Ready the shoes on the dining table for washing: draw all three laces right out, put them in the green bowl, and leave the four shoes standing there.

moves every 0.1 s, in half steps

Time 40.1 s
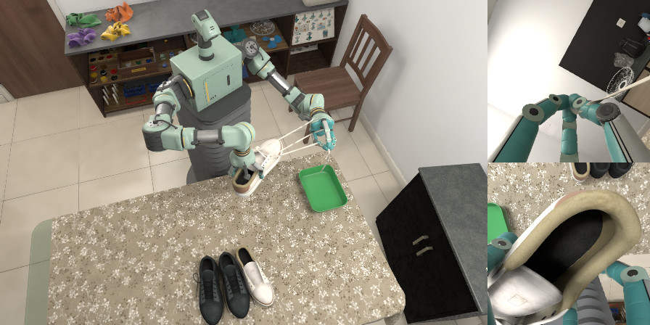C558 R491765401502600500405502532075t500427643i518529647m475517643e420709407 L569729407508484402416552485000t500507648i504498648m494498648e563791512

R447520481 L520436523497494495500
R447522481i508486501 L522436524499496496500
R445524480 L526434525500496494500
R446524478 L524434524500498494500
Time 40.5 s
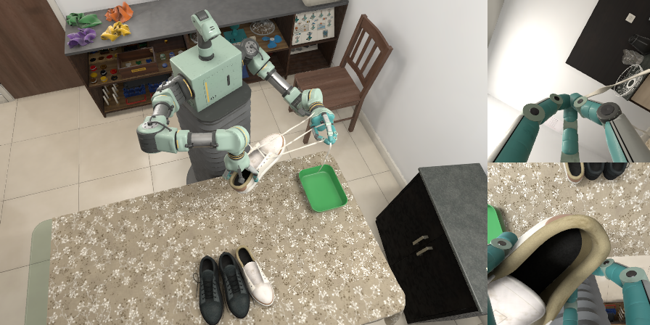C558 R486766398501600500405501532073t500427643i516527646m476517643e416710407 L569722409513481403418553479000t500508649i504499647m494499648e563789509

R448522479 L524436524500498494500
R452518480t500536500i506492501m514488494 L518438523502498494500
R457512482t500538491i485489489m520485490 L511444518502498494500
R461512483t500499502i508504499m483509507 L506444519
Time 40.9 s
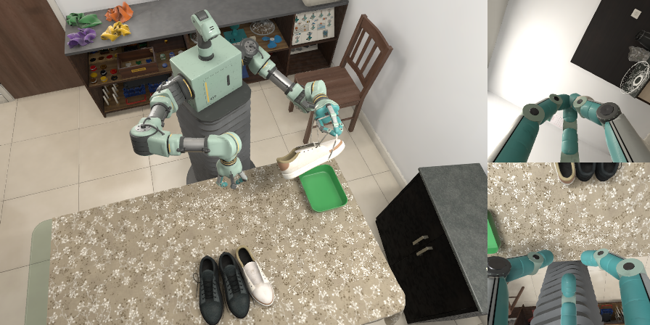C558 R479769394499600500405500532020t500476642i518511643m491505637e410712406 L573713411514481403420555477000t500507649i504498648m494499648e566782509

R461512483499500502500 L505444518499496496500
R470508488 L499456515
Rt500495501
Rm497502500 L496486505
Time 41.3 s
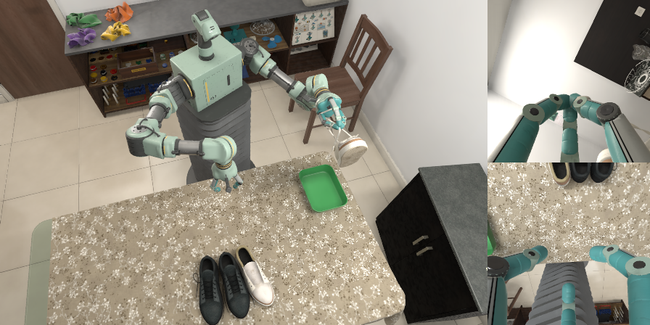C558 R475771392499600500405499532059t500462647i532519647m468518647e405713405 L573707413515480403421557476000t500507649i504498648m494499648e568778509

hold
hold
hold
hold
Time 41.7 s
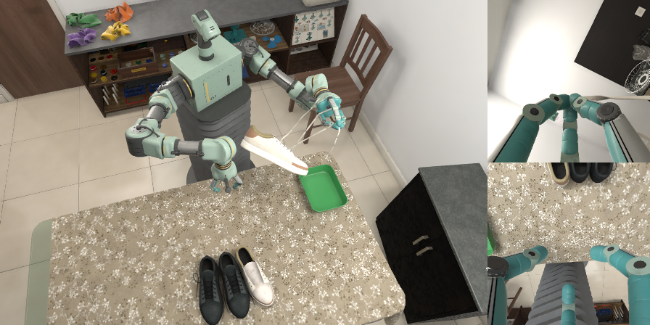C558 R474771392499600500405499532059t500462647i533519647m467519647e405713405 L573707413515480403421557476000t500507649i504498647m494499648e568777509

hold
L501496504500500500500
hold
hold
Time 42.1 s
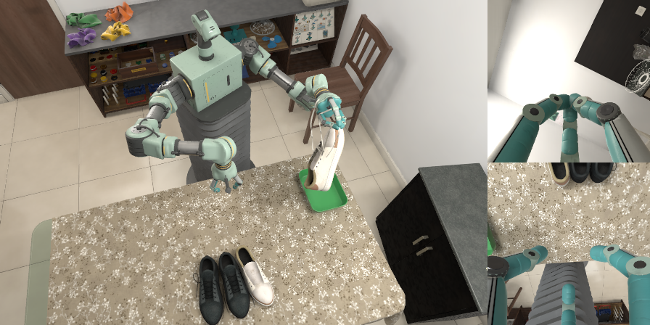C558 R474771392499600500405499532059t500462647i533519647m467519647e405713405 L573707413515480403421557476000t500507649i504498647m494499648e568777509

hold
hold
L494496504
hold
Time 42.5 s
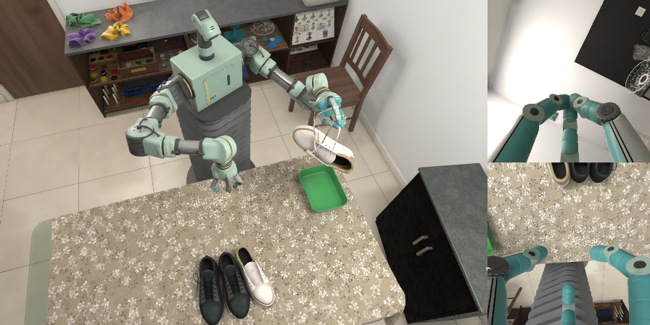C558 R475771392499600499405499532059t500462647i533519647m467519647e405713405 L573707414515480403421557476000t500507649i504498647m494499648e568777509

hold
hold
hold
hold
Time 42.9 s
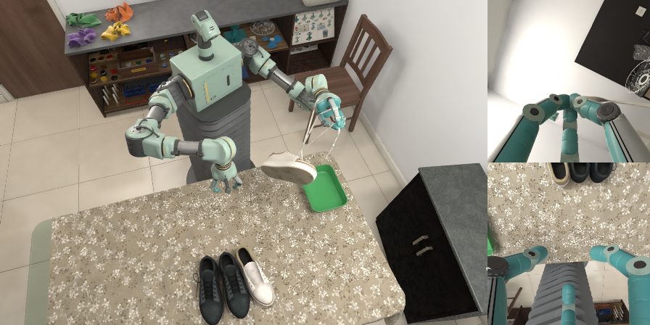C558 R474771392499600500405499532059t500462647i533519647m467519647e405713405 L573707413515480403421557476000t500507649i504498648m494499648e567778508

hold
hold
hold
hold
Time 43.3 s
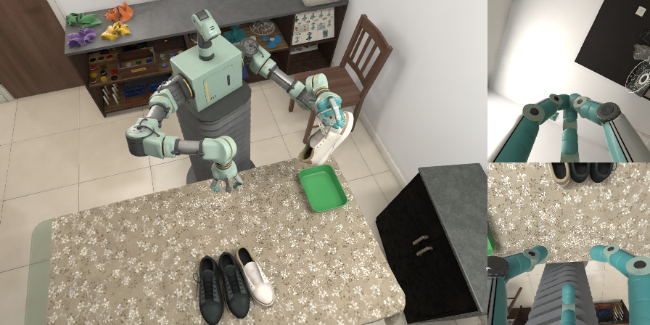C558 R475771392499600500405499532059t500462647i533519647m467519647e405713405 L573707413515479403421557476000t500507649i504498648m494499648e568778509

hold
hold
hold
hold
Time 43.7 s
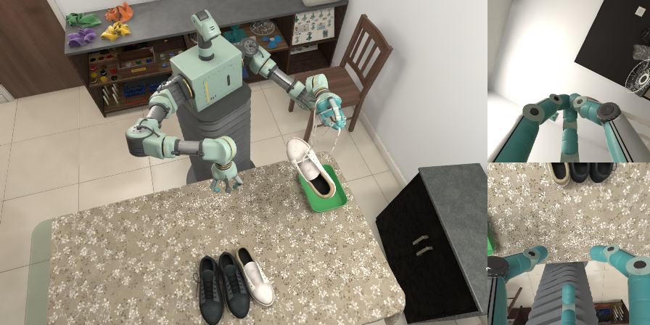C558 R474771392499600500405499532059t500462647i533519647m467519647e405713405 L573707413515479403421557476000t500507649i504498648m494499648e568777509

hold
hold
hold
hold
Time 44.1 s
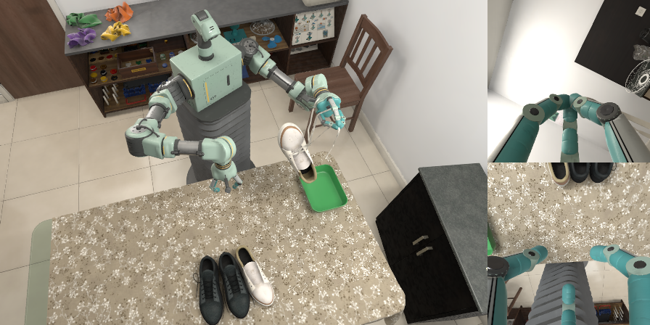C558 R474771392499600500405499532059t500462647i533519647m467519647e405713405 L573707413515480403421557476000t500508649i504498647m494499648e568778508

hold
hold
hold
hold
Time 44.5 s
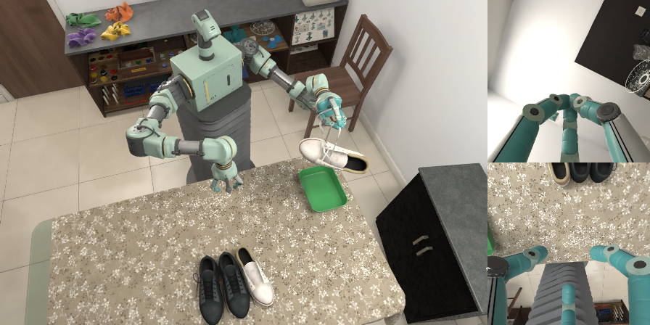C558 R475771392499600500405499532059t500462647i533519647m467519647e405713405 L573707413515480403421557476000t500507649i504498647m494499648e568777509

hold
hold
hold
hold
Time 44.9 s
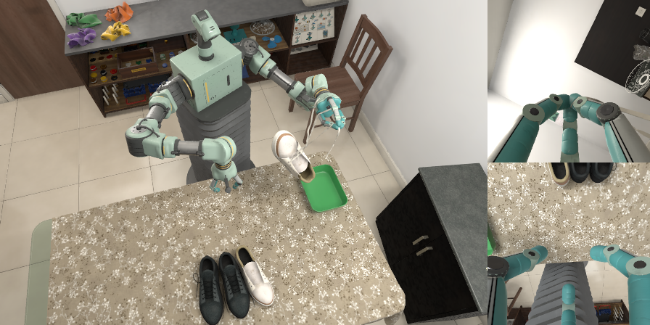C558 R474771392499600500405499532059t500462647i533519647m467519647e405713405 L573707413515479403421557476000t500507649i504498647m494499648e568778509

hold
hold
hold
hold
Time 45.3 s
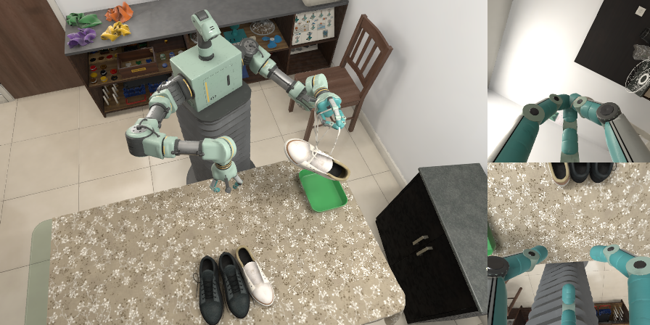C558 R474771392499600500405499532059t500462647i533519647m467519647e405713405 L573707413515480403421557476000t500507649i504498647m494499648e568777509

hold
hold
hold
hold
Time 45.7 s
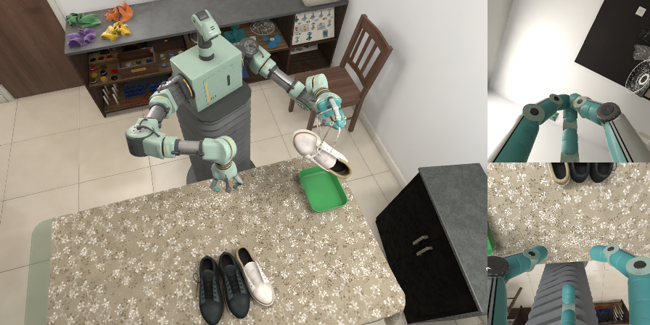C558 R474771392499600500405499532059t500462647i533519647m467519647e405713405 L573707413515479403421557476000t500507649i504498647m494499648e568778509

hold
hold
hold
hold
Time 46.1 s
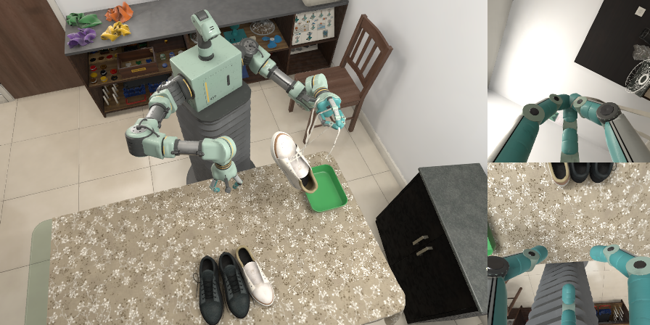C558 R474771392499600500405499532059t500462647i533519647m467519647e405713405 L573707413515480403421557476000t500507649i504498647m494499648e568777509

hold
hold
hold
hold
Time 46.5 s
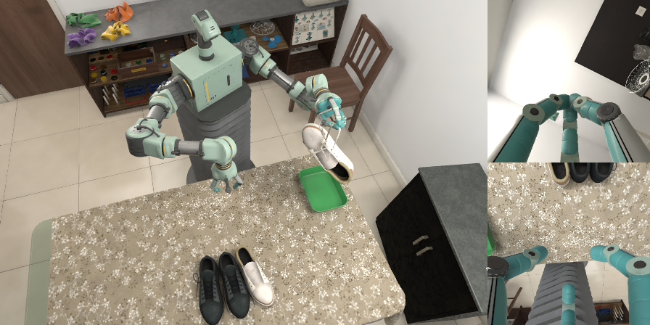C558 R475771392499600500405499532059t500462647i533519647m467519647e405713405 L573707413515479403421557476000t500507649i504498647m494499648e568778509

hold
hold
hold
hold
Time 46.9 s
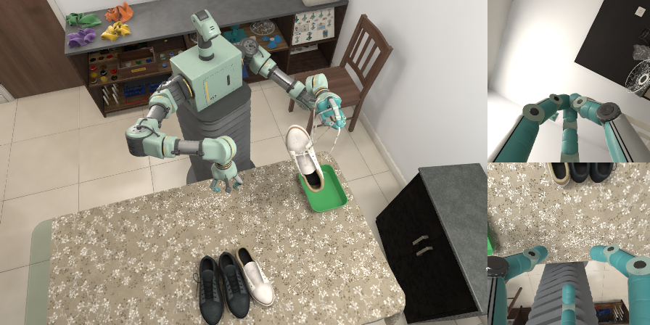C558 R474771392499600500405499532059t500462647i533519647m467519647e405713405 L573707413515480403421557476000t500507649i504498647m494499648e568777509

hold
hold
hold
hold
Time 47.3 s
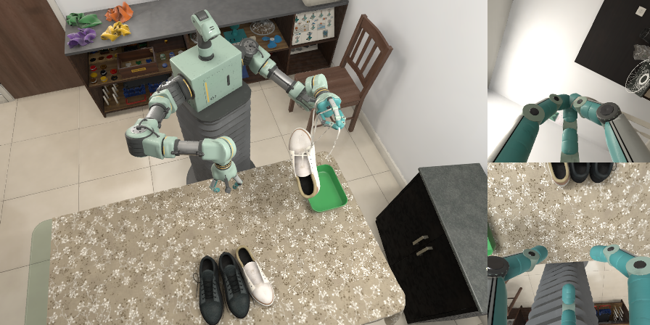C558 R474771392499600500405499532059t500462647i533519647m467519647e405713405 L573707413515480403421557476000t500507649i504498647m494499648e568778509

hold
hold
hold
hold
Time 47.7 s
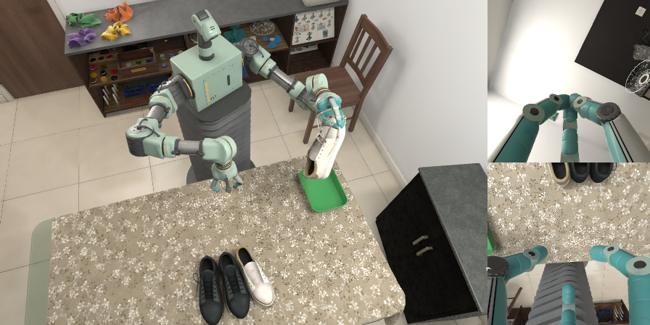C558 R475771392499600500405499532059t500462647i533519647m467519647e405713405 L573707413515480403421557476000t500507649i504498647m494499648e568777509

hold
hold
hold
hold
